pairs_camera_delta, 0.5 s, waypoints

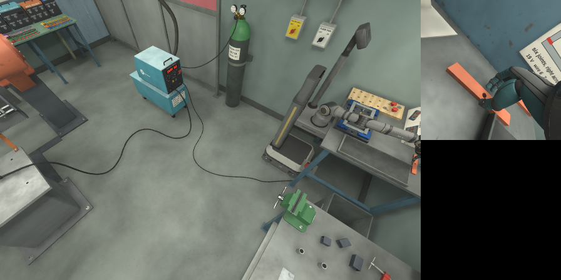R 1434 159 1216, 6 59 81, 80 46 -39, 27, tips 13 20 105, 17 59 106, 3 60 105. Base. Camera 1325, -2 -56 -83

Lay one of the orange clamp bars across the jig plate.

position x=+0 y=+8 z=+9 rotation rx=+0.0 ry=+0.3 rz=+0.4 grip=-21 thumb thumb_x=+1 thumb_y=+16 thumb_z=-4 index index_x=+0 index_y=-14 index_z=-3 middle middle_x=+0 middle_y=-7 middle_z=-1 | base forward=+0 left=+0 turn_left=+0.0
